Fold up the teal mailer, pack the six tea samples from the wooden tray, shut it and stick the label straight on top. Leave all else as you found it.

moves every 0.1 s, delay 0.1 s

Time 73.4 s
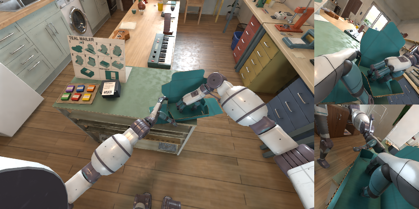C555 R548671359497600500401497488055t522520653i530595655m506596655e625618267 L527665354593533515515500401119t516538638i529342631m506340632e401650237 E508555

Lm500505507
Lm500506507
Lm500506507
Lm500506507
L501502502499500500500m499506506
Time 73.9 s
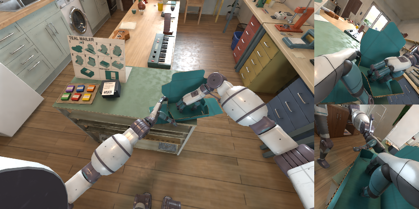C555 R548671359497600500401497488055t522520653i530595655m506596655e625618267 L527665354593533515515500401119t516538638i529343632m506347643e401650237 E508555

hold
L502502501
Lt499499501
Lt496496503
Lt495495503
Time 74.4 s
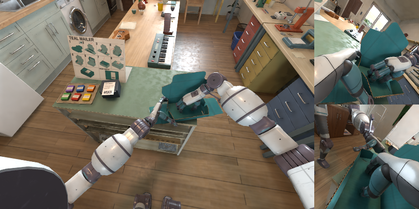C555 R548671359497600500401497488055t522520653i530595655m506596655e624618267 L527665354593533515516500401119t516538638i529343632m505348646e401650237 E508555

L501502502t494494503
L501502505
L500501508t499498501
L499501510t502499501m499505502
L500502510t499498501m500506502
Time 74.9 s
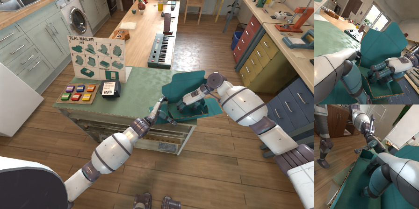C555 R548671359497600500401497488055t521521653i530595655m506596655e624618267 L527665356593533514515500401119t510533641i529343632m505351648e401650238 E508555

L500502507m500505502
Lt498498501
Lm500504502
Lm500506502
Rt497495501 Lt500499501m500508503
Lm500508503
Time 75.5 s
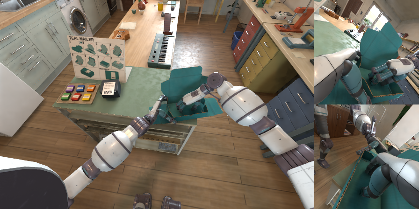C555 R548671359496600500401496488055t521520653i530595655m506596655e624618267 L526665358593533514515500401119t509531642i529343632m504357650e400650241 E508555

hold
Lm500504501
hold
hold
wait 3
Lm502506501
